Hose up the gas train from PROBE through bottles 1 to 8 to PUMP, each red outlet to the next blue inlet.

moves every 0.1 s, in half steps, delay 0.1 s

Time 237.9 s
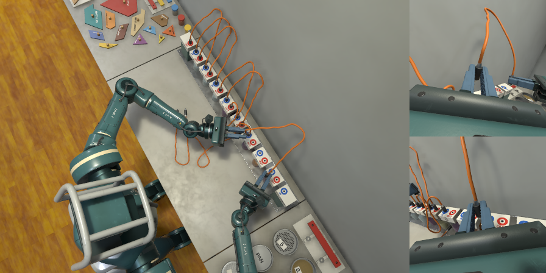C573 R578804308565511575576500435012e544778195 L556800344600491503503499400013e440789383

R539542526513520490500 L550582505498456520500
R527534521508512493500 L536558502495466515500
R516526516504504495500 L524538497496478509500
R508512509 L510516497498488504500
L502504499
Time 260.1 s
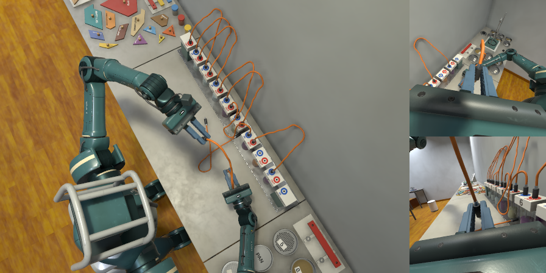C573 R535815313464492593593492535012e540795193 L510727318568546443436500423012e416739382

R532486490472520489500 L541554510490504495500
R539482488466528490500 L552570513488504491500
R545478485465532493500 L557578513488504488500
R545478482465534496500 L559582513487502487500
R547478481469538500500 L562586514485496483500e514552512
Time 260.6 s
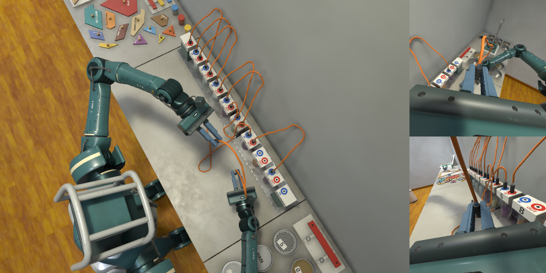C573 R544811310487519597599492515012e542776186 L522744321569536437433498426012e421752387

R549478477473542502500 L563592516483492480500
R551480476480546505500 L566598516480484479500
R552480478487548506500e495478491 L567602518480478479500
R548484478496546505500e497512490 L563594516482472478500
R544488480502544503500 L558582512483468480500
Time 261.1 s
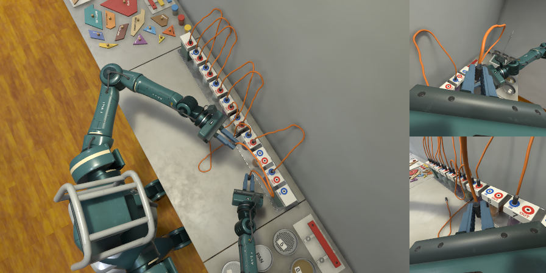C573 R558805304526538589596496474012e541765183 L540771325582511444444497418012e428769388

R545490485507538500500 L550570509488468484500e547490488
R545494489511534496500 L547562512491464485500e558490484
R546496491516534492500 L548562513493458485500
R550498493518534491500 L549566512496452489500
R556508499521530488500 L556572515499446494500
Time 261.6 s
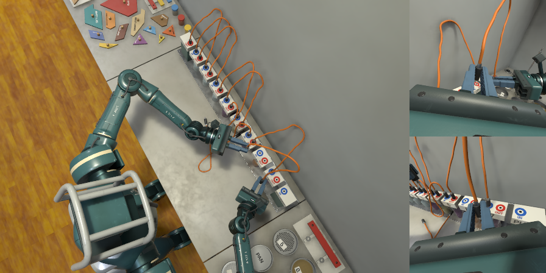C573 R572803300559526576579499439012e542776185 L555792328598492480479495402012e445771383

R561514505522528482500 L560574515501442497500
R563526511520522483500 L559576513501444506500
R557534517517514485500 L555574514503450512500
R541534517510504489500 L542556512501464513500
R524530516506498494500 L528536509498480513500e533508466
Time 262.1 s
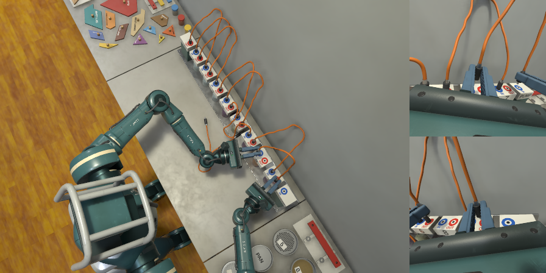C573 R587809303573506568568500427012e542791194 L569811332597496523523499403012e467783367

R511516510 L515518505498490508500
hold
hold
hold
hold
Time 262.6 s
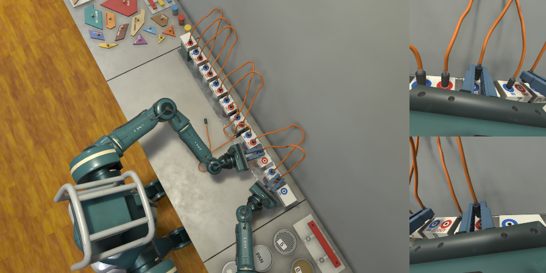C573 R589812305572503569569500428012e542793195 L571814333596501530530499404012e470783364

R499506498 L501504502
R497510499 L499510503
R499514498 L499514503
R500514500 L498514501
R498516501 L500516500
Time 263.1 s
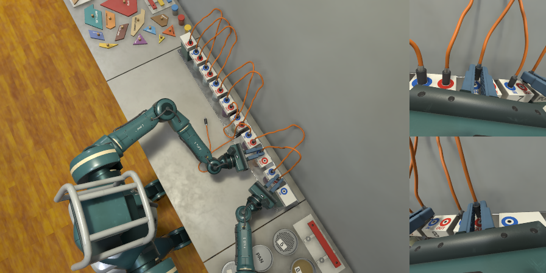C573 R589815304572504569569500428012e541795195 L571817333596501530530499404012e470784364

R498516501 L500518500
R500522500 L500522500
R500528500 L500526500
R500534500 L500532500
R500540500e498508504 L500538500
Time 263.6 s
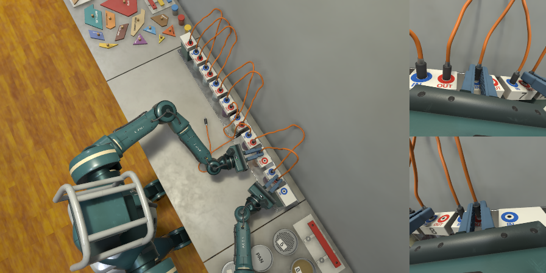C573 R588817305573500569569500427012e540797196 L571819333595498530530499404012e470787363

R500544500e498508504 L501544502
R500540500e499506503 L501538502
hold
R501536502 L501536502
R501526502 L501526502
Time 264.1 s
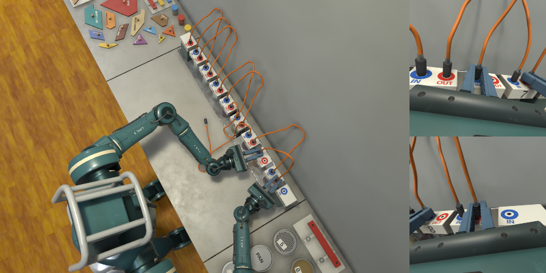C573 R588818304573499569569500427012e540797197 L571820333595497530530500405012e470788362

R501514502 L501514502
R500504500 L500504500
R500496500 L500496500
R500494500 L500494500
hold
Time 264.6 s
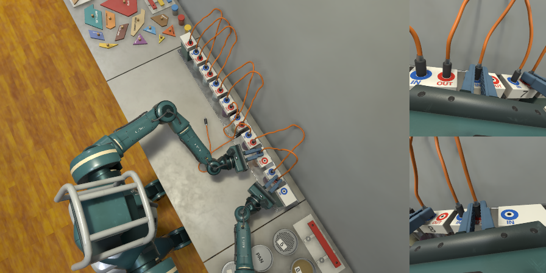C573 R589818305572504569569500428012e541795196 L571820333596501530530499404012e470787364

hold
hold
hold
hold
R500508500 L500508500
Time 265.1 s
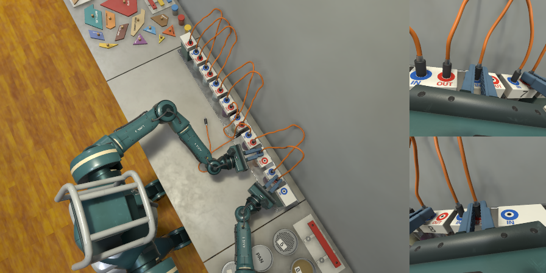C573 R589818305572504569569500428012e541795196 L571820333596502529529499404012e470786364

R500518500 L500518500
R500512500 L500512500
R500502500499500503510 L500502500499500503511
R500500500 L500500500
hold
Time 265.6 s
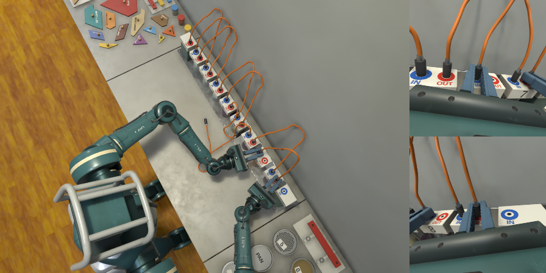C573 R589818305572503569569501428022e541796196 L572820333596500530530499404022e470787363

hold
R499502498 L497502499
R493502492 L485502498501502502500
R484500484498498501500 L468502494499506503500e485488518
R472498473497496502500 L446502493499514503500
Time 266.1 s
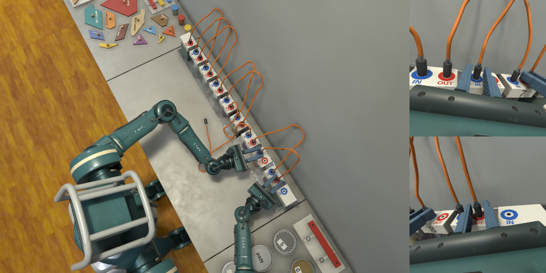C573 R588818303572503569569501428022e540795194 L569820333596501528528500404023e468786366

R464496463497496502500 L431504495499524505500
R458496458494494506500 L425510508498536513500
R458492458492492507507 L430512519501544518505
R466492462491490508500 L438514526502546520500
R474494469491490508500 L450516530503542521500
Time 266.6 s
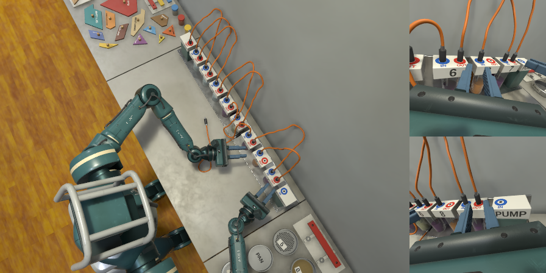C573 R577816293568511573573500432029e537790180 L550822334599513499499500400028e446778382

R481492472491490505500 L461516535507540524500
R483492475491488505500 L467514534511538522500
R486494480491488505500 L470514535512534521500
R487494482492488507500 L471516534512532521500
R490494483494488506500 L473514533514528520500
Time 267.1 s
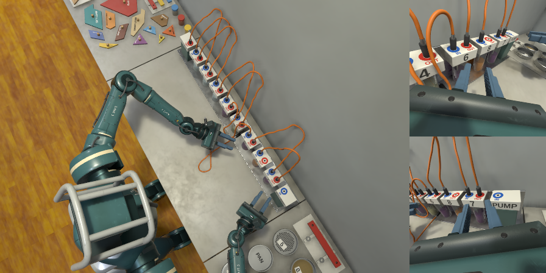C573 R572814285558522579581500441029e534783171 L539826344586535464460504408028e427777388

R490494483495488503500 L474514534518524517500e466534502
R490492480492484502500 L469514537522530522500
R487490475490476503500 L460516545531538528500
R482486471493470504500 L454516548540542532500
R483484468497464502500 L452518552547542535500
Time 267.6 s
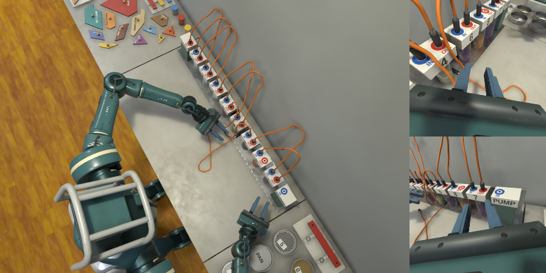C573 R568812280543529585589499455029e528775162 L531830355565560453435512425028e423779389

R484484465502460499500 L454518551551542537500
R482484466504458500500 L456520547553540538500
R479484466507454500500 L464520541555536537500
R478484467510452501500 L468520536557532536500e555458486
R479484466513452502500 L474524530558528535500e557462482
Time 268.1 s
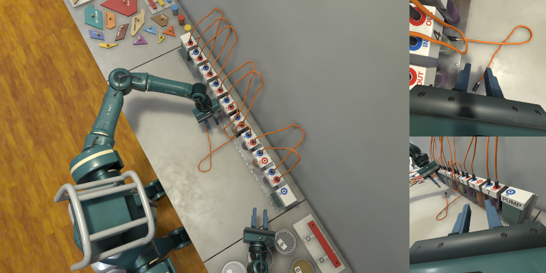C573 R563807270507525597600499493029e523771156 L519835368523594476409512461028e434769387

R478482464513452502500 L479524527556526531500e559470478
R477480465511456503500 L484528524550520526500e550478479
R478478464509460504500 L488532519542514519500
R481480469505468501500 L494532513528510511500
R486486476501476502500 L498528508516504507500
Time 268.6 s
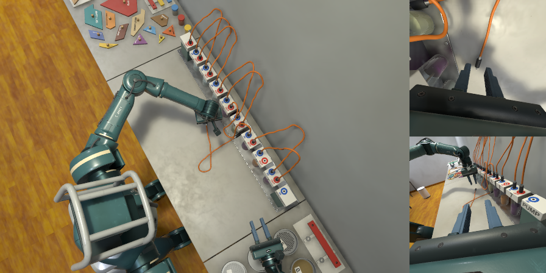C573 R558802260467515593594500533029e526771159 L514842375498598519401501484028e447764382

R493492488 L498516504
R498498497500496500500
hold
hold
L499520505495502499500
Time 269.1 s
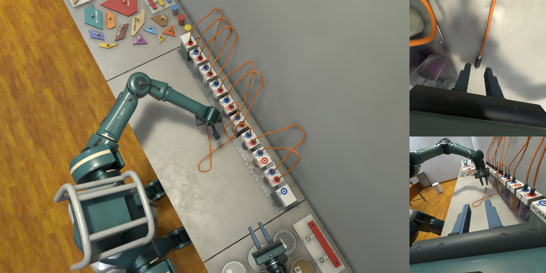C573 R556801258460515590591500541029e527771160 L514845375496597523401500485028e448765381

L497540511489502497500
L497546511490500499500
L498538508495500499500
L500528504
L500522504
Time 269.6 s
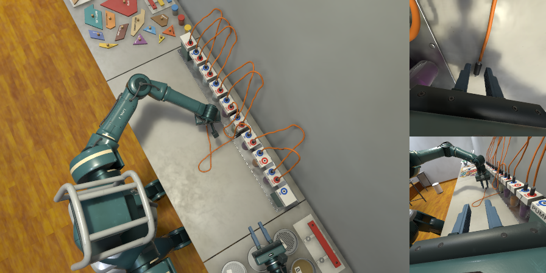C573 R556801258460515590591500541029e527771160 L513855378498598517401500485028e447771382

L499514503
L498506501
L500502500
L500502500498500501472
hold
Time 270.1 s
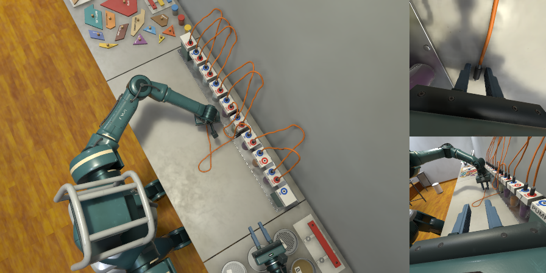C573 R556801258460515590591500541029e527771160 L513857378497599516401499485024e447772382

hold
hold
hold
hold
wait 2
L504482500502496499500
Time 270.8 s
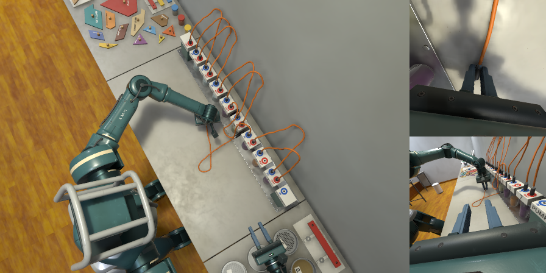C573 R556801258460515590591500541029e527771160 L513857378497599516401500486013e447772382

L508458498502490496500
L514428492499486494500
L517406485495482491500
L519392474488480488500e483452503
L521386462479478485500
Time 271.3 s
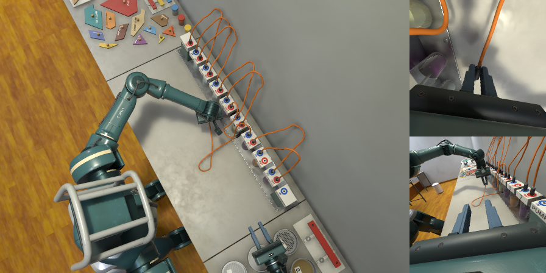C573 R556801258460515590591500541029e527771160 L517836375502599513404506471013e444763383

L522386454471478480500
L522392447467480476500
L519398442466482474500
L518402438464482471500
L516406434461482470500
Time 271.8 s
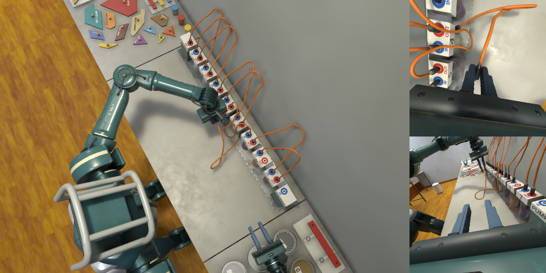C573 R556801258460515590591500541029e527771160 L523807359526595486415515450013e435757385

L515408432460482468500e461494509
L513408432460482468500e465494507
L511406433459482471500e466496506
L508406437459484475500
L506404440463488481500
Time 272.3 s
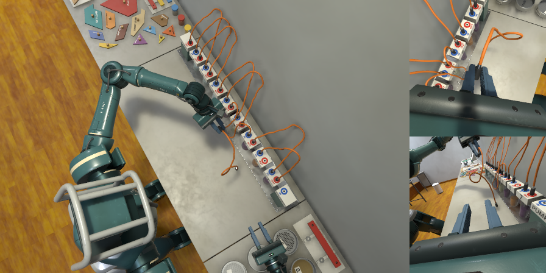C573 R556801258460515590591500541029e527771160 L526783343553576462429516432013e426755387

L501400448466490486500
L498396454469494491500
L498392462473496490500
L500390469479498489500e506470491
L502390476485498490500e511462487
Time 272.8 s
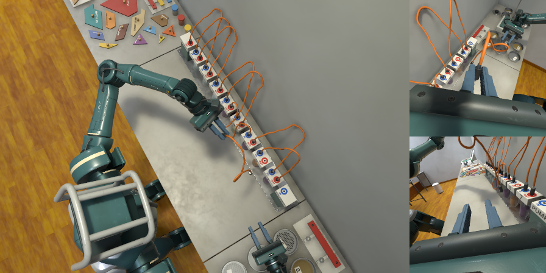C573 R556801258460515590591500541029e527771160 L527755330564556447436502424013e427750385

L504390479490496492500e516460484
L504398484494494494500e518456480
L503410486496494498500
L503432489
L502456492500496500500
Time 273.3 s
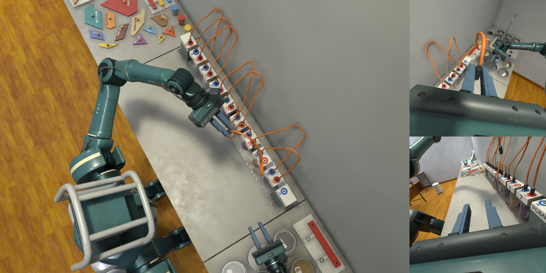C573 R556801258460515590591500541029e527771160 L528727325569549446439500421013e432739380

L501478497
hold
hold
hold
hold
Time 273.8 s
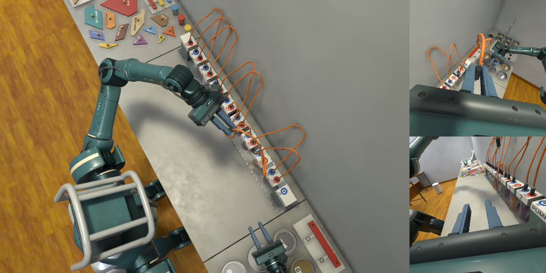C573 R556801258460515590591500541029e527771160 L528723324570549448440500420013e432737379

hold
hold
hold
hold
hold
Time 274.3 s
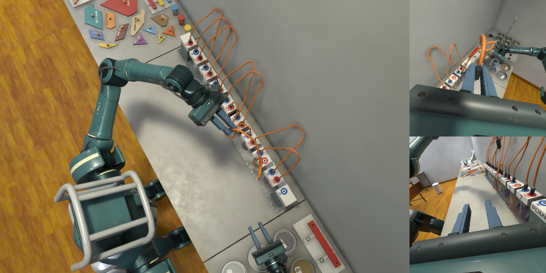C573 R556801258460515590591500541029e527771160 L528723324570549448440500420013e432737379

hold
hold
hold
hold
hold
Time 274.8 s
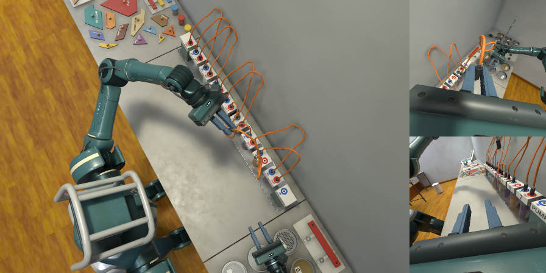C573 R556801258460515590591500541029e527771160 L528723324570549448440500420013e432737379

hold
hold
hold
hold
hold
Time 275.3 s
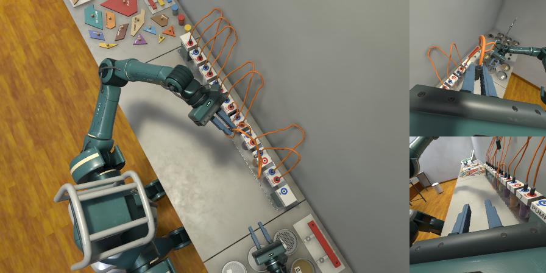C573 R556801258460515590591500541029e527771160 L528723324570549448440500420013e432737379

hold
hold
hold
hold
hold
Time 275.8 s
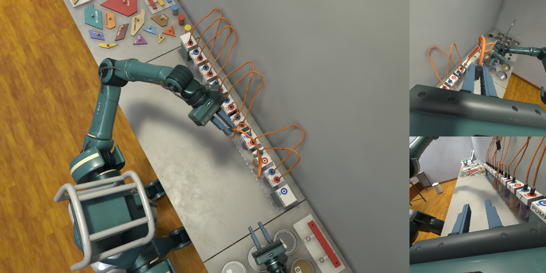C573 R556801258460515590591500541029e527771160 L528723324570549448440500420013e432737379

hold
hold
hold
R502496499
R504484488
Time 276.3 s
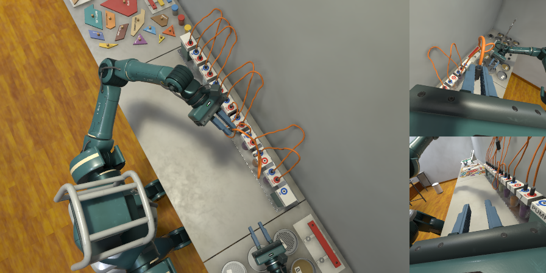C573 R557800258460515590591500541029e527771160 L528723324570549448440500420013e432737379

R510466473499498498500
R516438460499494498500
R520418455500488500500
R518404461503482501500
R514404468505478501500
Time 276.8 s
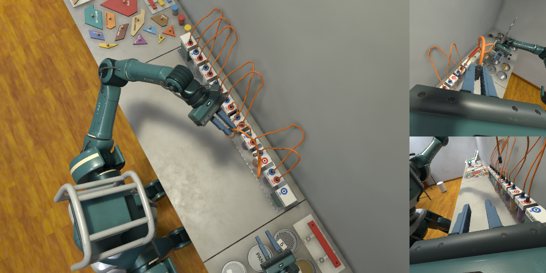C573 R561782248452515587587499548029e526768159 L528723324570549448440500420013e432737379

R511422479505480501500
R505446490504484502500
R502472496503490501500
hold
R500500500
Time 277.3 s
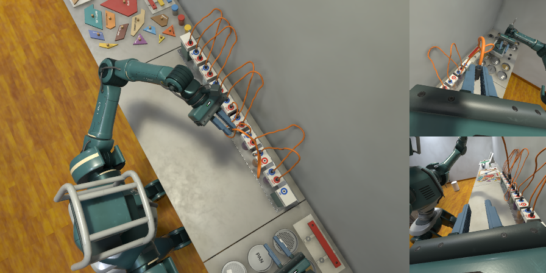C573 R562770245442512580581498559029e530765164 L528723324570549448440500420013e432737379

hold
R499500503e501492502
R500504519503504501500
R500508539507510500500
R500516566512518500500
R500520589517524501500
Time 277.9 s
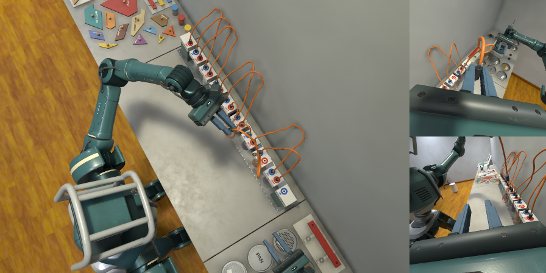C573 R562772253448508585585496552029e530766164 L528723324570549448440500420013e432737379

R499522606521528499500
R500524617522530498500e519516524
R499524622522530498500e526520536
R496522621520530498500e529526543
R495518613515526498500
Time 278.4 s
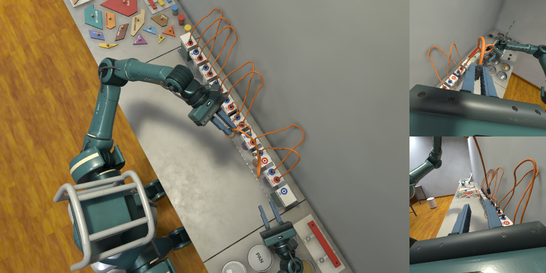C573 R562778285472490596596487526029e536771172 L528723324570549448440500420013e432737379

R495510596512520497500
R495504573508514498500
R495500550504508500500
R497498525
hold
